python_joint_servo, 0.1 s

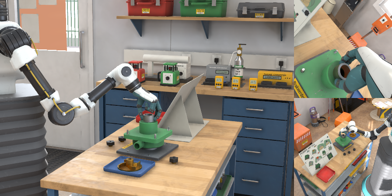R joints 22 15 102 -4 -91 27, 511 -372 151, 0 0 -100, 87 -50 0, 37, tips 15 21 124, 24 72 125, 6 74 125, -10 40 58, -22 41 53. Torso joints 461. Base. Camera -380 -1958 615, 48 86 -20, 87 -49 1
arm.servo_j([0.385, 0.261, 1.773, -0.063, -1.594, 0.472])
arm.gripper.move(0.037)
arm.move_thumb(0.015, 0.021, 0.124)
arm.move_index(0.024, 0.072, 0.125)
arm.move_middle(0.006, 0.074, 0.125)
arm.move_ring(-0.010, 0.040, 0.058)
arm.move_little(-0.022, 0.041, 0.053)
torso.move(0.461)
base.move(0.000, 0.000, 0.000)

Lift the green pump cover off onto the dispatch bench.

arm.servo_j([0.385, 0.261, 1.773, -0.062, -1.595, 0.471])
arm.gripper.move(0.022)
arm.move_thumb(0.017, 0.048, 0.116)
arm.move_index(0.022, 0.057, 0.122)
arm.move_middle(0.006, 0.059, 0.121)
arm.move_ring(-0.010, 0.042, 0.056)
arm.move_little(-0.022, 0.042, 0.051)
